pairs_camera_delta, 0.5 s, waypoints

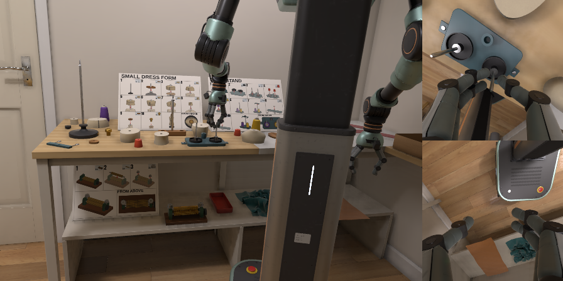R 562 109 1154, -6 96 27, -99 -9 10, 59, tips 0 -39 145, 12 38 146, -12 38 146. L 20 -72 1378, -9 98 20, 73 -8 68, 13, tips 0 16 145, 12 -13 146, -12 -16 147. Base. Camera 1151, 6 -96 -27

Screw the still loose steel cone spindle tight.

R: position x=+0 y=+0 z=+0 grip=+1 thumb thumb_x=+0 thumb_y=+0 thumb_z=+0 index index_x=+0 index_y=+0 index_z=+0 middle middle_x=+0 middle_y=+0 middle_z=+0 | L: position x=+2 y=+7 z=-1 rotation rx=+2.5 ry=-4.3 rz=-1.9 grip=+5 thumb thumb_x=+0 thumb_y=+1 thumb_z=+0 index index_x=+0 index_y=-5 index_z=+1 middle middle_x=+0 middle_y=-2 middle_z=+0 | base forward=+0 left=+0 turn_left=+0.0
